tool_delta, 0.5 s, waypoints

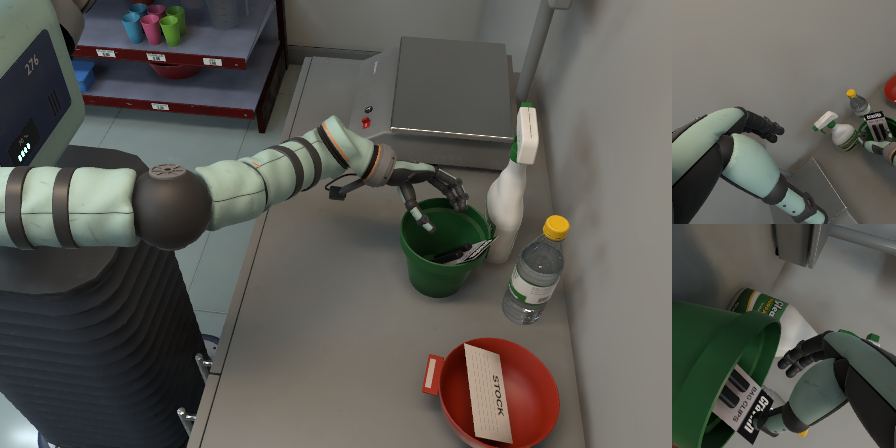R 165 672 597, 58 51 -64, 74 1 67, 52, tips 13 7 105, 18 71 105, 3 71 106. L 28 253 747, 0 100 0, -99 0 14, 81, tips 13 10 103, 18 -89 104, 3 -90 105. Camera 820, 0 76 65, 100 0 0

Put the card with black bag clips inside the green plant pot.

R467499459500500500501t500499500i500501500m500501500 L500500500
